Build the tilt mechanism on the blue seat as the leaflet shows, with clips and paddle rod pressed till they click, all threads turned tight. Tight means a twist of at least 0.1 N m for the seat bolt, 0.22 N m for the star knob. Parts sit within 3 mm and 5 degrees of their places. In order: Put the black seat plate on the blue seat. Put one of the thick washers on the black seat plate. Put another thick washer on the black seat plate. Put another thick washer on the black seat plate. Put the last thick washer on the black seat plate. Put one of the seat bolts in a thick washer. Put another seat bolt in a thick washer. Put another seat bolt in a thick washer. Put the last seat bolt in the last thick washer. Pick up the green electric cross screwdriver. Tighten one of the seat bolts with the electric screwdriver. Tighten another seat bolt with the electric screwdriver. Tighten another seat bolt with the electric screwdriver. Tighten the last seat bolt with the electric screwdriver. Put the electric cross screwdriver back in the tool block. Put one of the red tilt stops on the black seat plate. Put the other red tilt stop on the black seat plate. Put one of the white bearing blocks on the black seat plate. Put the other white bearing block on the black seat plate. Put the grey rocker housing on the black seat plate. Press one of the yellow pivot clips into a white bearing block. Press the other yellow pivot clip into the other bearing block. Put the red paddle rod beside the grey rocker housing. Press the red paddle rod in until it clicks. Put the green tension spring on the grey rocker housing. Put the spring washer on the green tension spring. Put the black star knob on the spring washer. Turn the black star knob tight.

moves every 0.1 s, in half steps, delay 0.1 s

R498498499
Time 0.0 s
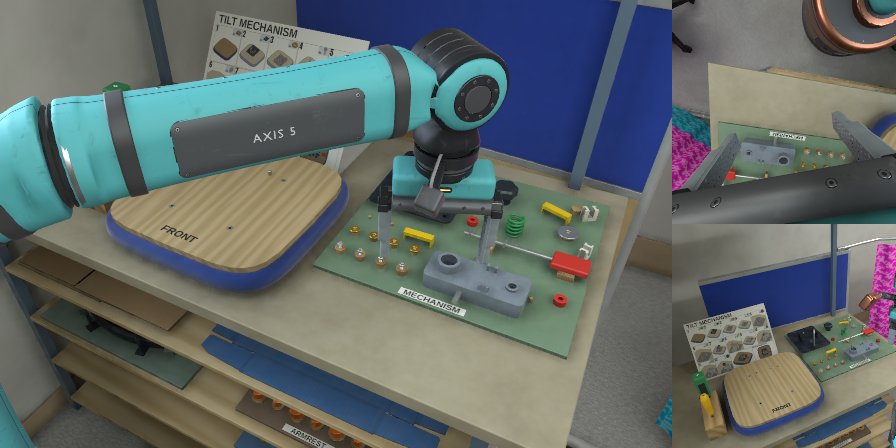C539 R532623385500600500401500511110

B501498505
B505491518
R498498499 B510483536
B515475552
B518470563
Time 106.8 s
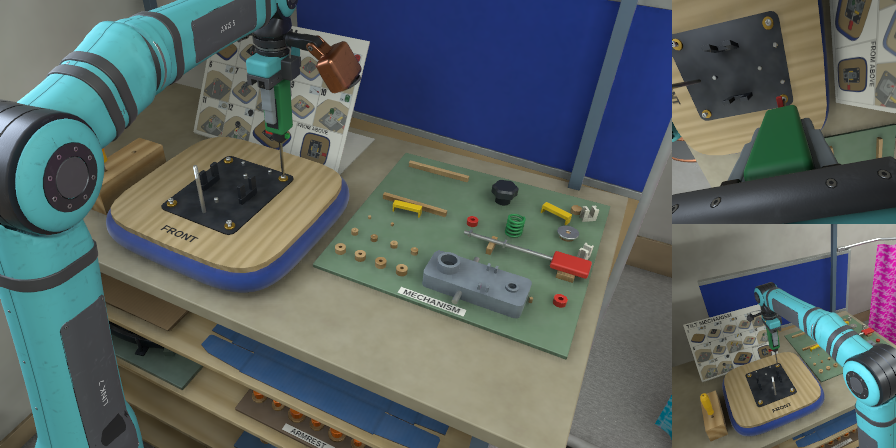C539 R475635500499600501548500588042

R497490496500492500500
R497486496500492500500
R497482496500494500500
R499478497
R499478497
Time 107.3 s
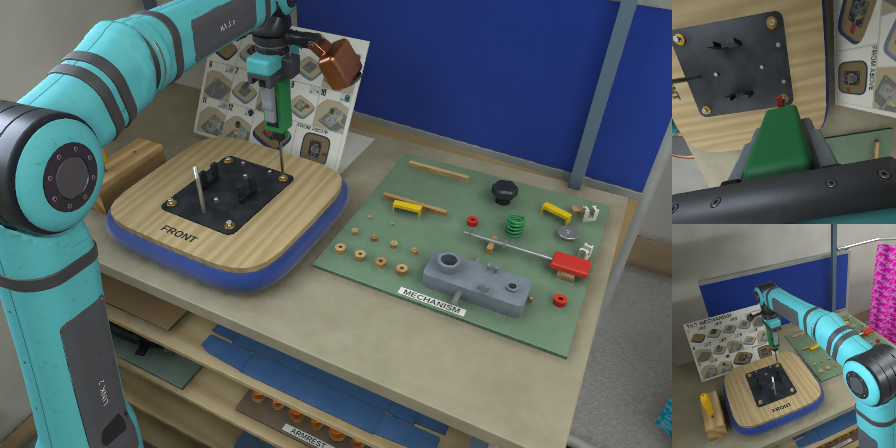C539 R474634499499600500543500590042

hold
R499488497
hold
R498494499
hold
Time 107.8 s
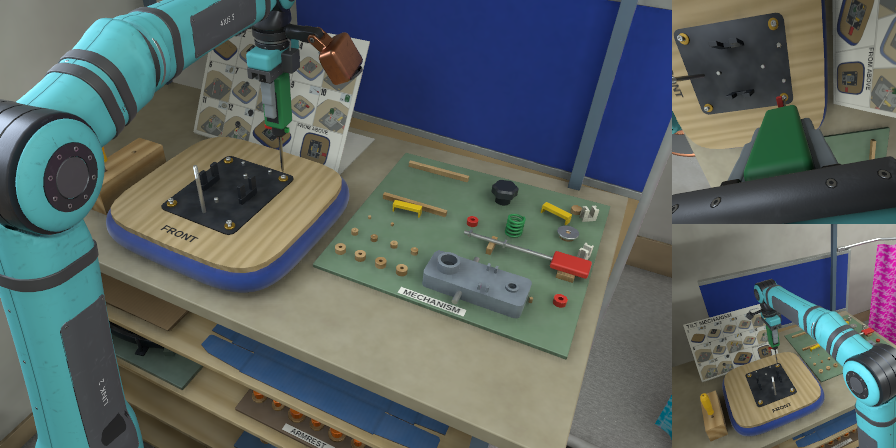C539 R475632500499600501543500590042

hold
R495488493
R492478486
R481462469
R471450450502502501500
R456444426502504501500
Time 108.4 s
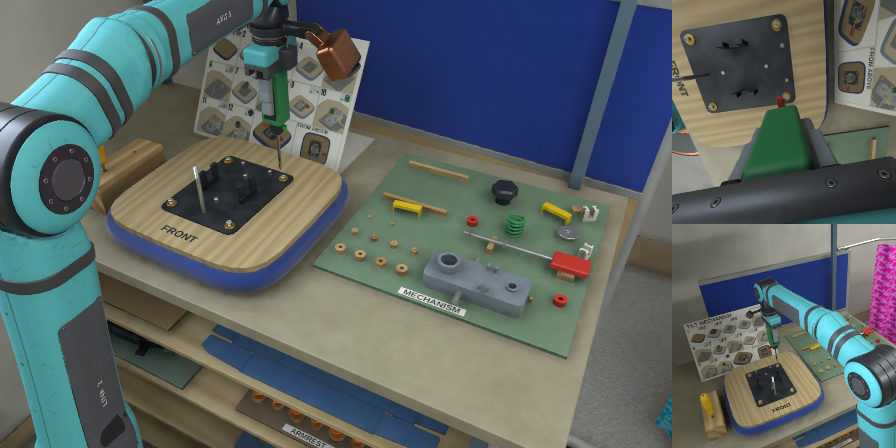C539 R473629497499600500543500590042

R446446408500506500500
R435458394500506500500
R430474386500506500500
R430498383
R433518385500506500500
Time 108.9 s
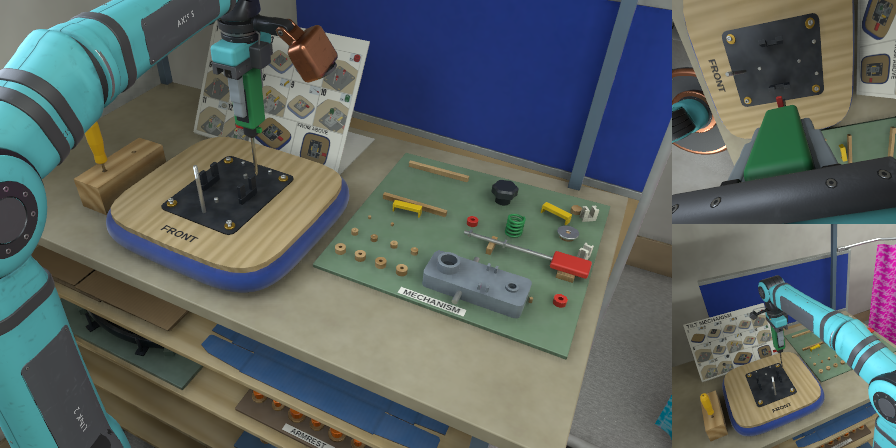C539 R461622477499600501546499589042

R440532398
R449540415
R463536439499502502500
R477528460
R488516480
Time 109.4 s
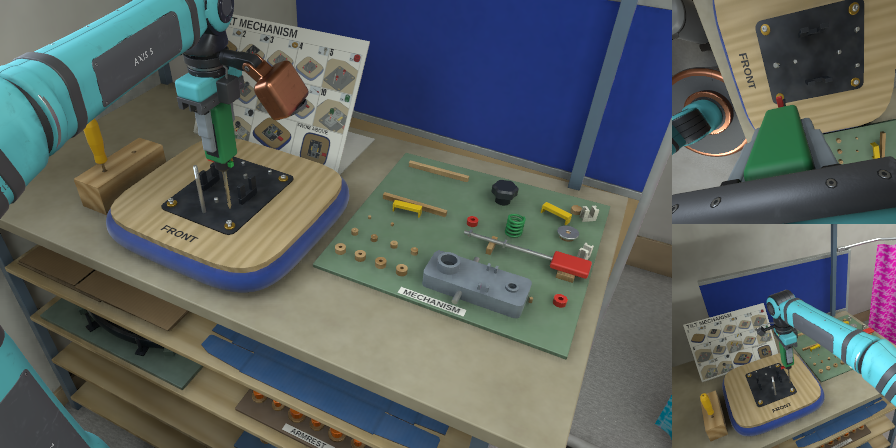C539 R452629462498600501548500588042

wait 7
R501496498
hold
hold
R502502496
R505508496
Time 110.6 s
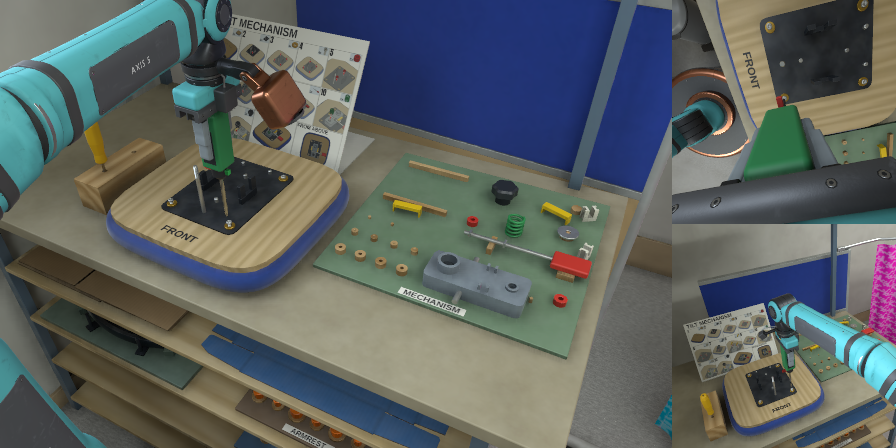C539 R452630461498600501548500587042

R505516496
R505520496
R502520496
R499516497
R499510497
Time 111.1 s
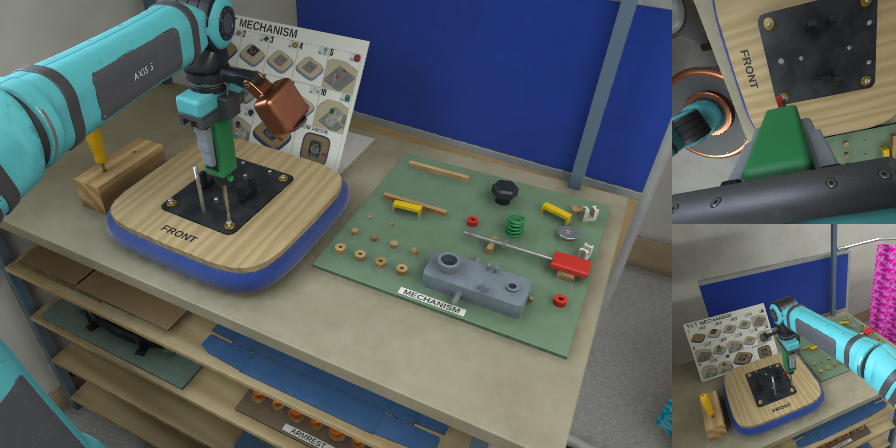C539 R453634461498600501548500587042

R499510497499502497500
hold
hold
R501510498
hold
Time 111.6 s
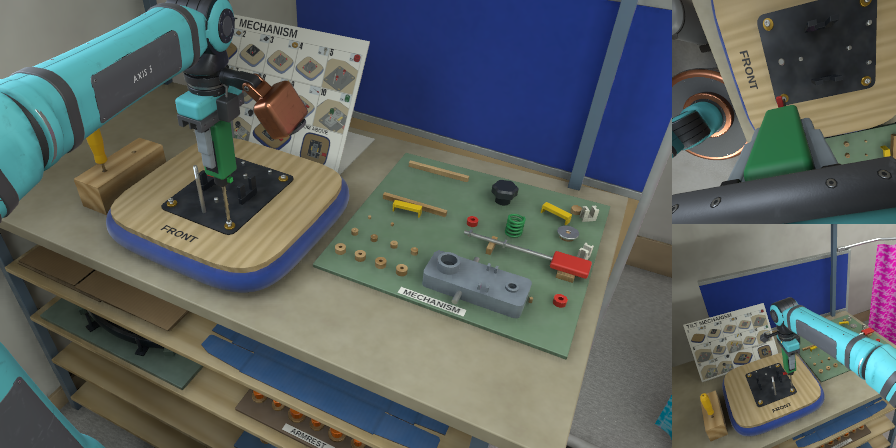C539 R452634460498600502549499587042

R501510498
R501512498
hold
hold
hold
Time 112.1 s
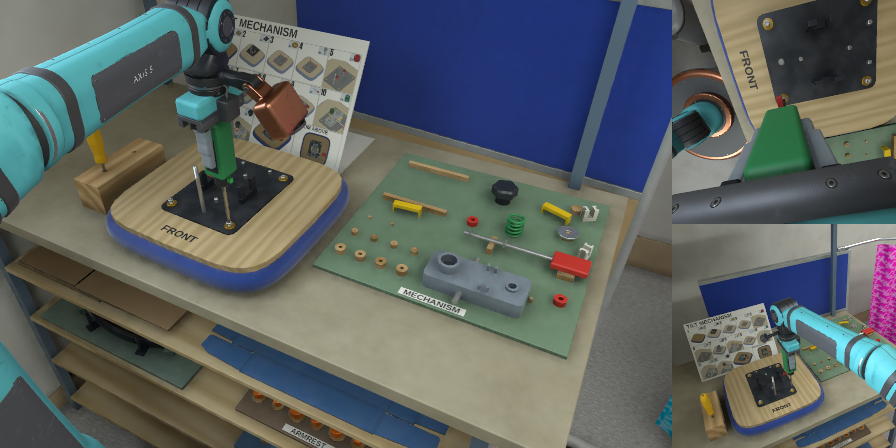C539 R452634460498600502549500587042

hold
hold
R501510498
R501510498
R501510498
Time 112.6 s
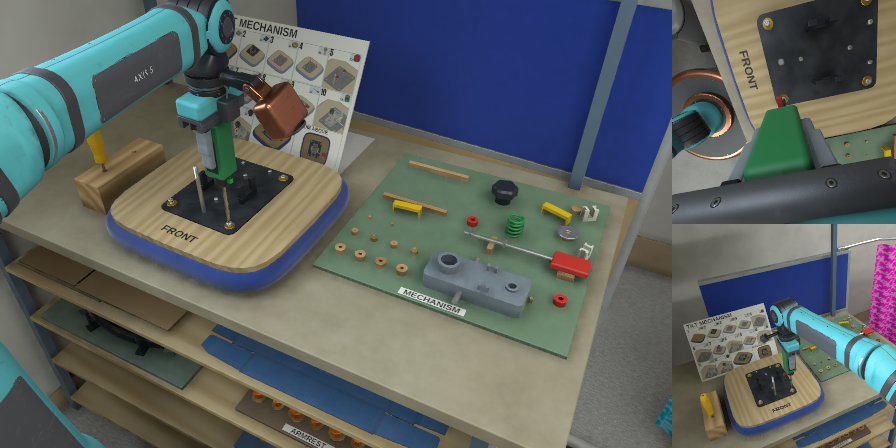C539 R452635460498600501549500587042

hold
R501510498
hold
R501510498
hold
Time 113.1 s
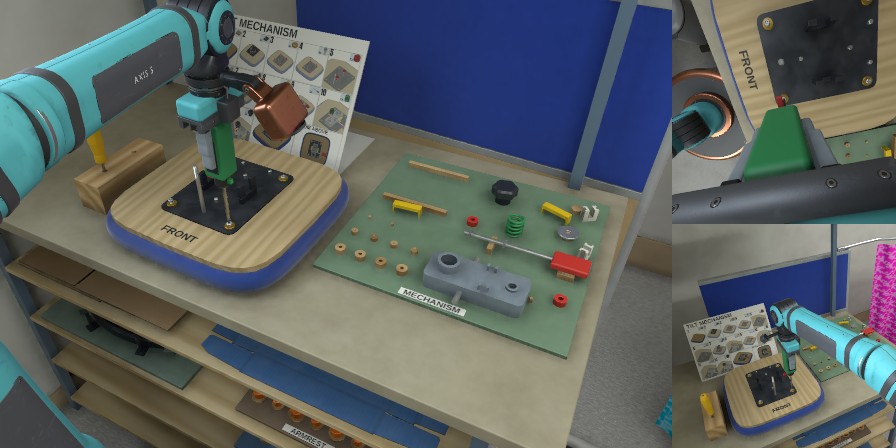C539 R452635461498600501549500587042

R501510498
hold
R501510498
hold
R501510498
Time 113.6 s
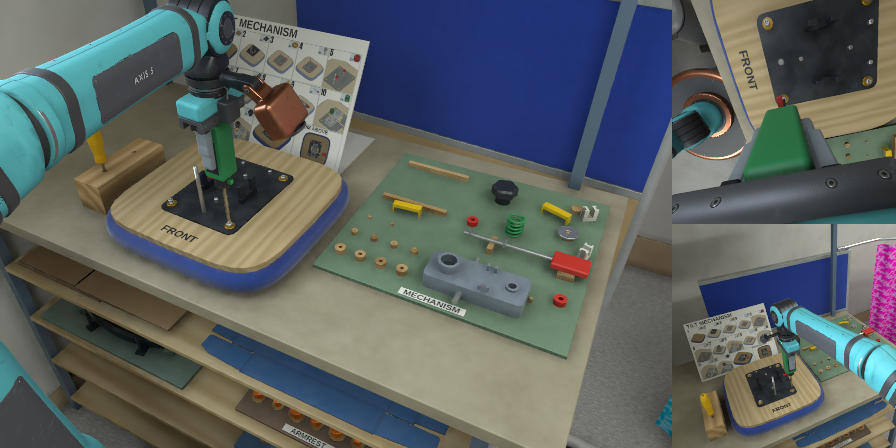C539 R452635461498600501549500587042

hold
R501510498
hold
R501510498
hold
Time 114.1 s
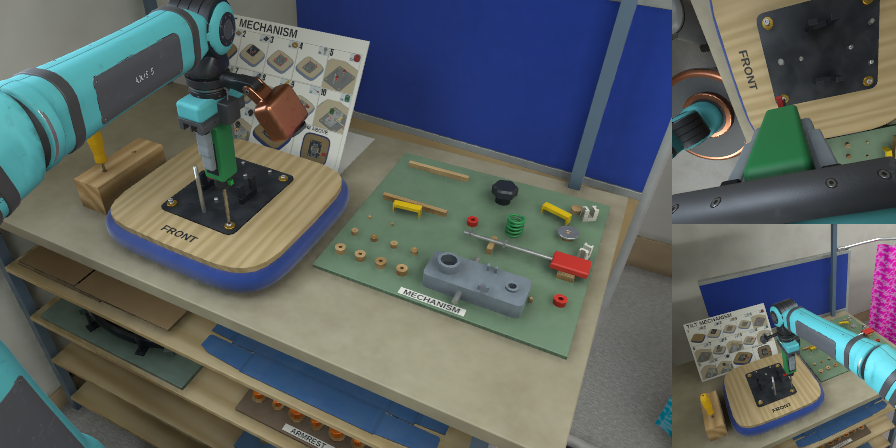C539 R452635461498600501549500587042

hold
R501510498
hold
hold
R503510499498504499500
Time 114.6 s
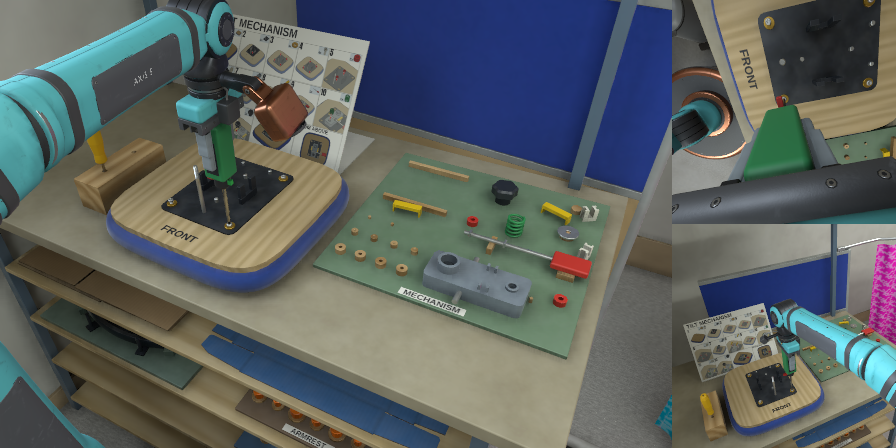C539 R452635460498600502547499588042

hold
hold
hold
R501504498
R502500496
R502498496501500498500
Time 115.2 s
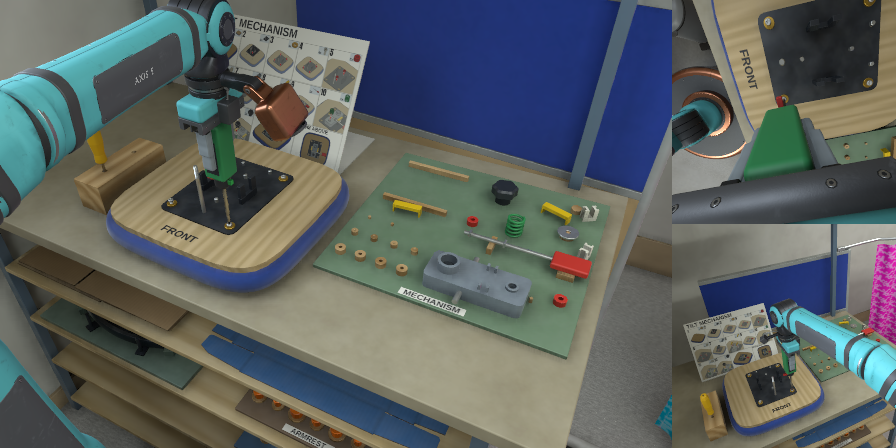C539 R452635461498600501548500588042

R502496496501496498500
R502496496501492498500
R501494498499490497500
R501488498499492497500
R499484497499494497500
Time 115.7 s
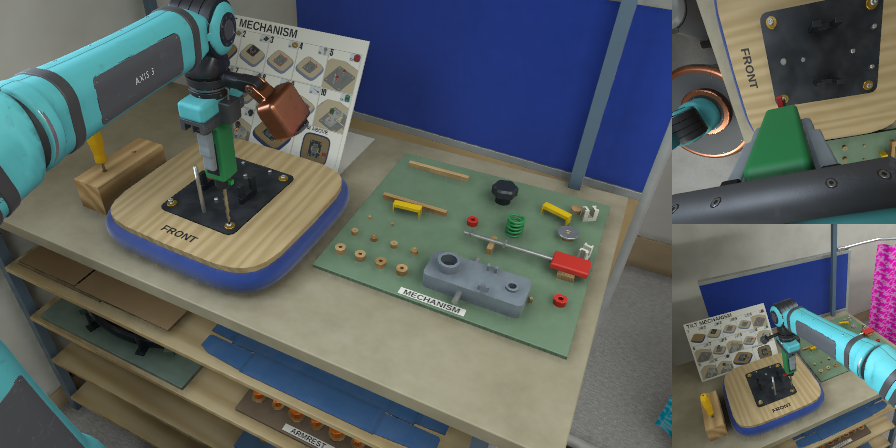C539 R452635461498600501544500590042

R500478496
R499478497
R499482497
hold
hold
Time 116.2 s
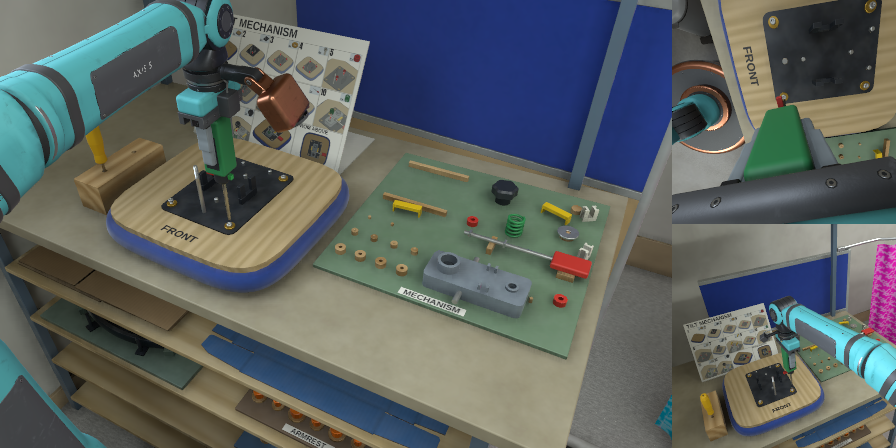C539 R452633460499600501543500590042

hold
hold
R494490499
R486484501
R464476507500502500500
R440472513498504499500
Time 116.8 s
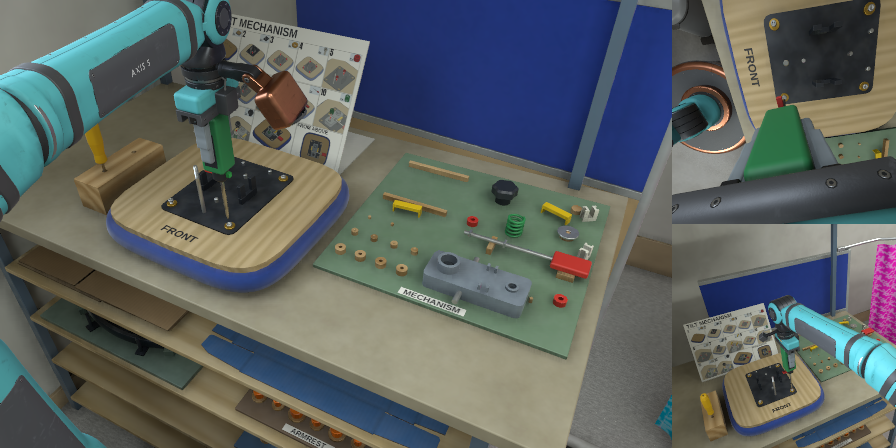C539 R451631461499600501543500590042

R413472525498506499500
R393476537498506499500
R385484555500506500500
R387492568500506500500
R403502572500506500500
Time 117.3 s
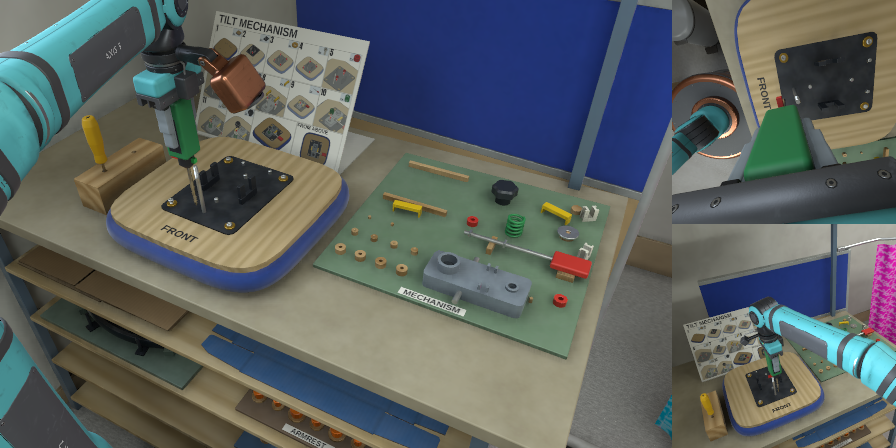C539 R432627469501600500547500589042

R421510568
R444514551502504501500
R466514534
R481508517
hold
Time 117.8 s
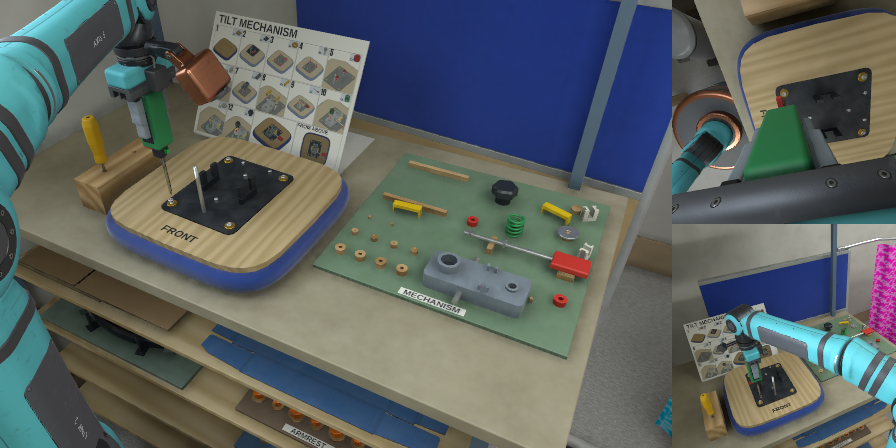C539 R421630479501600500549500587042

hold
hold
hold
R498502499
R496510498
R496516498
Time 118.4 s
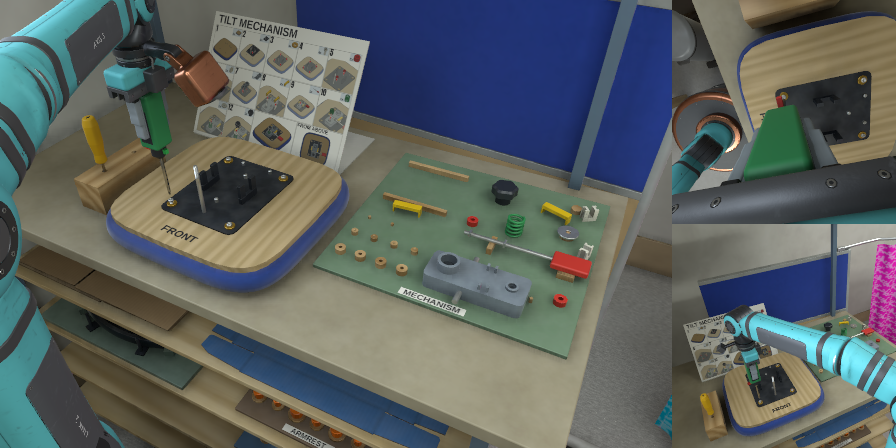C539 R421631479500600500549500587042

R499520497
R499518497
R499516497
hold
hold
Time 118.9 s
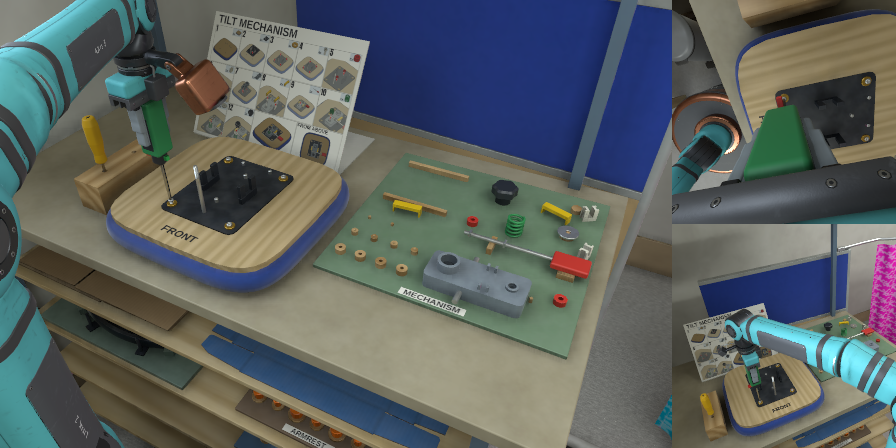C539 R420634479501600501549499587042

R500508500
hold
hold
R499508497
R499508497
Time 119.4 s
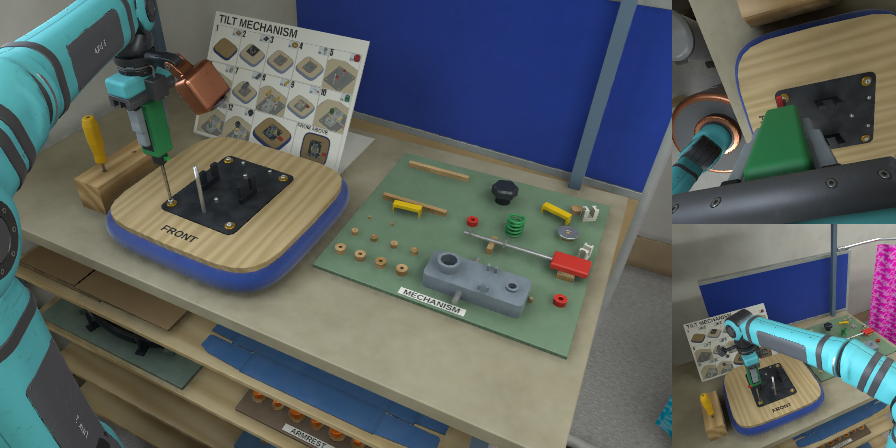C539 R420634479501600500549500587042

hold
hold
R501508498
hold
hold
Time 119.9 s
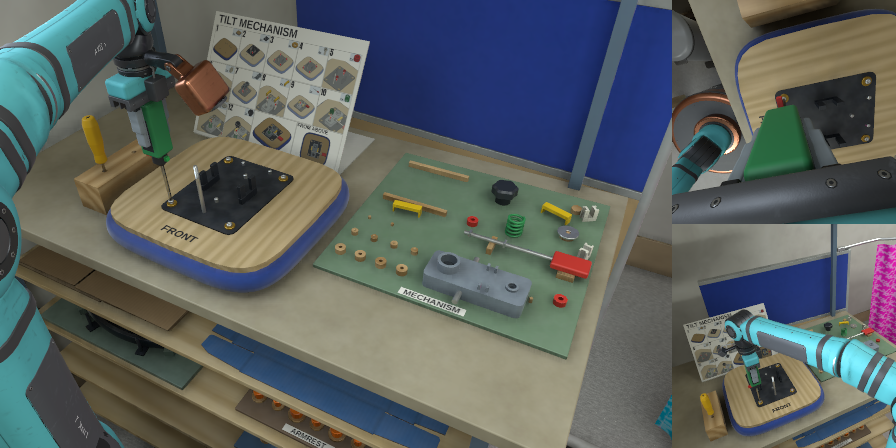C539 R420635479501600500549499587042

R498508499
hold
R499508497
hold
R501508498
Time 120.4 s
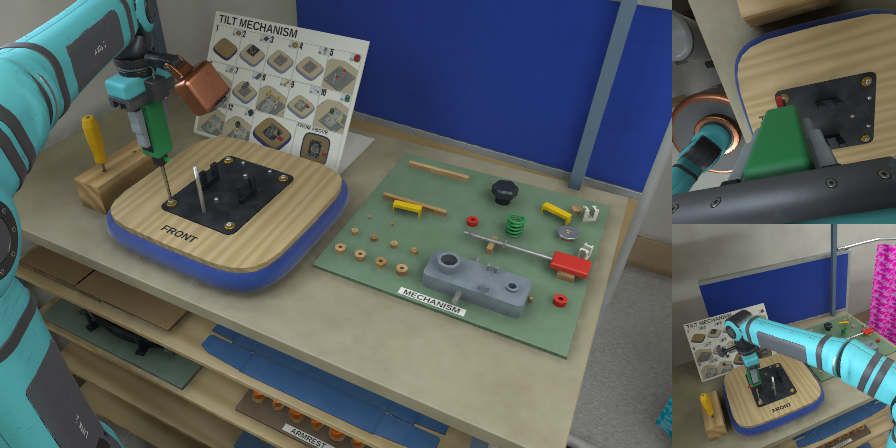C539 R420635479501600500549499587042

hold
R500508500
hold
R499508497
R499508497
